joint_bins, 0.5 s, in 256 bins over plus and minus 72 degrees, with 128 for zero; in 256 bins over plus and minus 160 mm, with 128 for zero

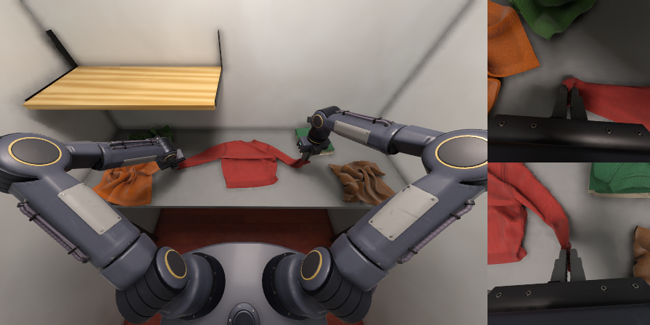R joints 31 34 39 91 -45 66 14, 509 -275 910, 7 1 -100, 15 -99 0, 4. L joints 34 37 30 105 -85 43 84, 531 340 829, 37 23 -90, 54 -84 1, 5. Torso joints 462. Base. Head 0 52. Camera 48 0 1468, 61 0 -79, 0 -100 0

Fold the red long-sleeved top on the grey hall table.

130 129 138 128 127 135 98 0 128 128 128 128 128 128 128 16 128 128 128 128 128 128
